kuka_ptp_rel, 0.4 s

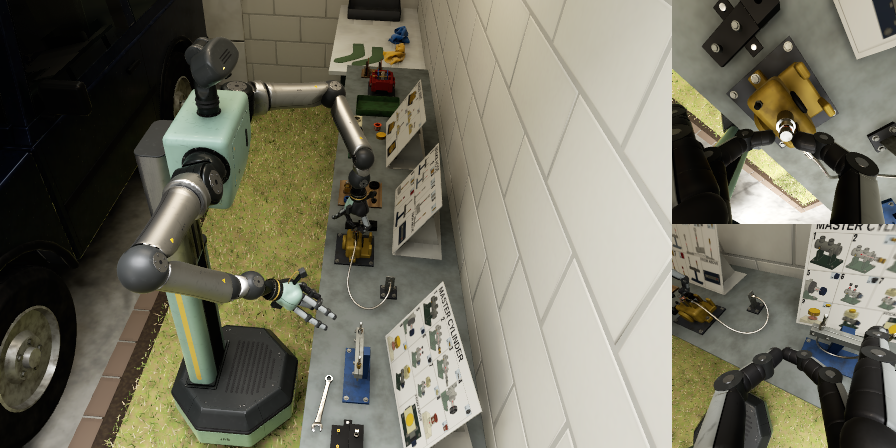R joints 19 102 -79 141 22 -15 151, 397 -298 243, 72 37 -58, 46 -89 0, 0, tips 0 -10 144, 23 93 137, 0 5 146, -23 91 138. L joints 85 34 -112 98 -66 -8 -69, 496 176 112, 1 0 -100, 74 -67 1, 17, tips 0 18 129, 23 -102 130, 0 -17 131, -23 -98 133. Torso joints 915. Base. Camera 491 -1292 1398, -4 76 -65, 100 7 3

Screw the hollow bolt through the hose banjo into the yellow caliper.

R: PTP_REL {A1 -0.13, A2 -0.42, A3 -0.18, A4 -0.32, A5 0.23, A6 0.00, A7 -0.30}
L: PTP_REL {A1 -4.54, A2 1.22, A3 6.21, A4 -0.70, A5 -3.53, A6 -2.80, A7 41.65}
L: GRIP(17.4)
SET_torso({t1 2.6})
